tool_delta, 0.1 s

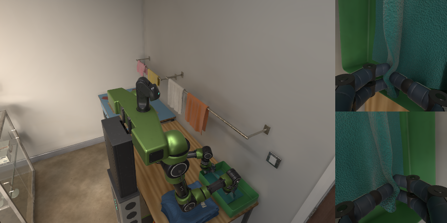R 496 1236 902, 46 80 39, 71 -60 38, 0, tips 0 -5 141, 12 10 145, -12 10 145. L 383 1243 1080, 54 81 24, -71 59 -38, 0, tips 0 6 141, 12 -10 145, -12 -9 144. Base. Camera 1349, 1 54 84, 100 -3 0

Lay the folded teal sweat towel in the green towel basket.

R497506525502500500500t500523485i500478488m500478489 L499494522498500500500t500478486i500521489m500520490 B500500500
